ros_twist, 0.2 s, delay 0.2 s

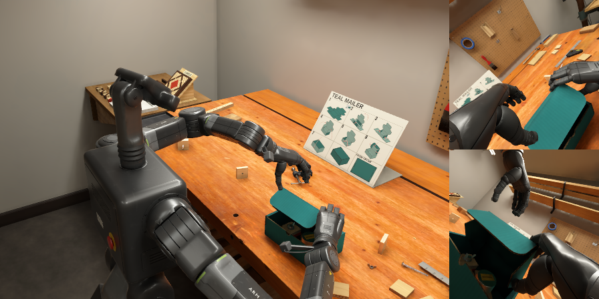R 513 -173 134, 59 48 -64, 50 41 76, 63, tips 14 9 124, 21 88 125, 4 85 126, -13 82 121, -28 83 109. L 486 -48 232, 18 -8 -98, -93 31 -20, 70, tips 15 -4 125, 21 -89 125, 4 -90 125, -12 -90 122, -27 -89 109. Base. Camera -292 -878 934, 47 75 -46, 85 -53 0

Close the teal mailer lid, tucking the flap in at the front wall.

right_twist: {linear: {x: 0.000, y: 0.000, z: 0.000}, angular: {x: 0.00, y: 0.00, z: 0.00}}
right_gripper: {position: 0.063}
right_thumb: {thumb_x: 0.000, thumb_y: 0.000, thumb_z: 0.000}
right_index: {index_x: 0.000, index_y: 0.000, index_z: 0.000}
right_middle: {middle_x: 0.000, middle_y: 0.000, middle_z: 0.000}
right_ring: {ring_x: 0.000, ring_y: 0.000, ring_z: 0.000}
right_little: {little_x: 0.000, little_y: 0.000, little_z: 0.000}
left_twist: {linear: {x: -0.002, y: -0.026, z: -0.004}, angular: {x: 0.11, y: 0.20, z: 0.06}}
left_gripper: {position: 0.070}
left_thumb: {thumb_x: 0.000, thumb_y: 0.000, thumb_z: 0.000}
left_index: {index_x: 0.000, index_y: 0.000, index_z: 0.000}
left_middle: {middle_x: 0.000, middle_y: 0.000, middle_z: 0.000}
left_ring: {ring_x: 0.000, ring_y: 0.000, ring_z: 0.000}
left_little: {little_x: 0.000, little_y: 0.000, little_z: 0.000}
cmd_vel: {linear: {x: 0.000, y: 0.000}, angular: {z: 0.00}}
